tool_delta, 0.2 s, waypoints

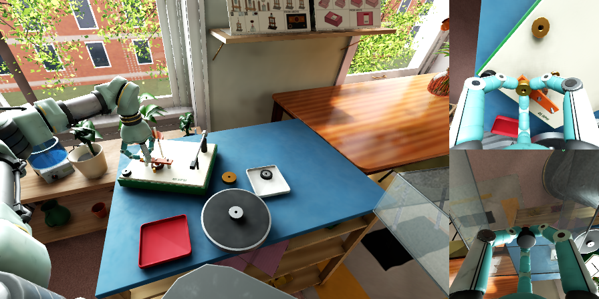R 455 234 119, 0 100 0, -91 0 41, 15, tips 0 -13 144, 14 10 144, -13 10 145. L -283 456 530, 0 100 0, 37 0 93, 22, tips 0 18 133, 17 -10 134, -17 -10 133. Base. Head 24 38. Camera 536, 0 62 79, 100 0 0

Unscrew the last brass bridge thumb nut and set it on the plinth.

R500500498500500500527t503528480i453476437m546477447 L500499500500500427485t500498498i495503496m504503497 B500500500
